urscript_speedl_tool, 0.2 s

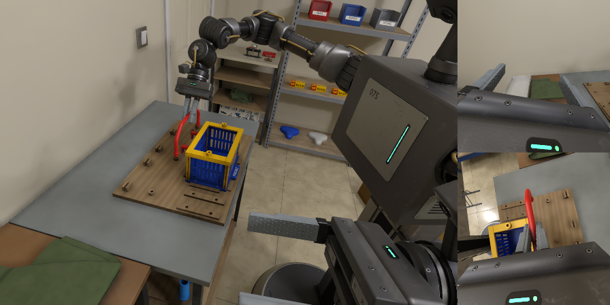R -87 409 739, -14 82 -55, -97 -1 24, 11. L 48 206 134, -98 7 16, 17 36 92, 110. Base. Camera 653, 6 58 81, 99 -11 0

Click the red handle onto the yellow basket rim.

speedl(in_tool([-0.078, -0.177, -0.097, 0.00, 0.00, 0.00]), a=5) # right
rq_move(255) # right
speedl(in_tool([0.000, 0.000, 0.000, 0.00, 0.00, 0.00]), a=5) # left
rq_move(0) # left
set_base([0.000, 0.000, 0.00])
